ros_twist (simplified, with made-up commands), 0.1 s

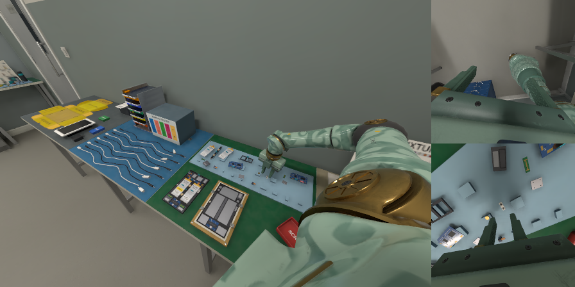R 314 -562 948, 0 1 -100, -99 -11 0, 30. L 299 398 1162, 0 0 -100, 0 -100 0, 110. Base. Camera 95 -53 1529, 62 -48 -62, -62 -79 0

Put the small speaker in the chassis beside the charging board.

right_twist: {linear: {x: -0.014, y: -0.210, z: 0.004}, angular: {x: -0.04, y: -0.07, z: -0.29}}
right_gripper: {position: 0.030}
left_twist: {linear: {x: 0.000, y: 0.000, z: 0.000}, angular: {x: 0.00, y: 0.00, z: 0.00}}
left_gripper: {position: 0.110}
cmd_vel: {linear: {x: 0.000, y: 0.000}, angular: {z: 0.00}}
